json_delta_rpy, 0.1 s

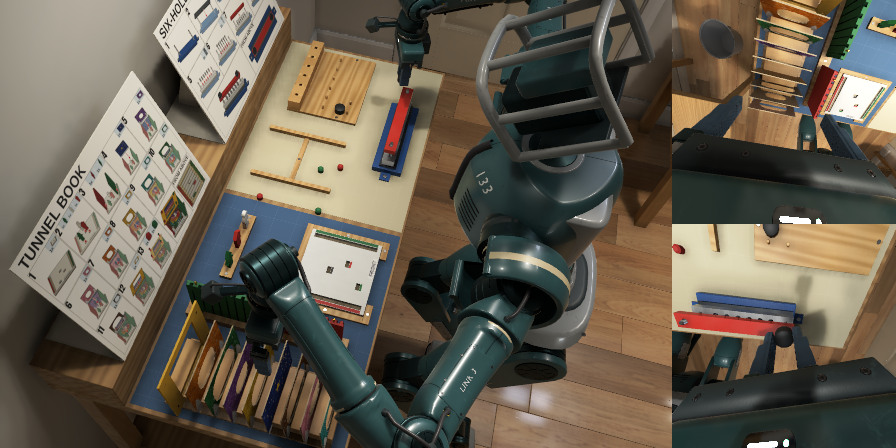R 320 -381 935, 0 2 -100, 33 -94 -1, 25. L 384 372 1084, -1 0 -100, 0 -100 0, 110. Base. Camera 223 770 2067, 11 -53 -84, -97 -26 4

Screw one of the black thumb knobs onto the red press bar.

{"right": {"position": {"x": -0.2, "y": 0.2, "z": -0.6}, "rotation": {"roll": -0.1, "pitch": 0.0, "yaw": 0.1}, "grip": 0.00}}
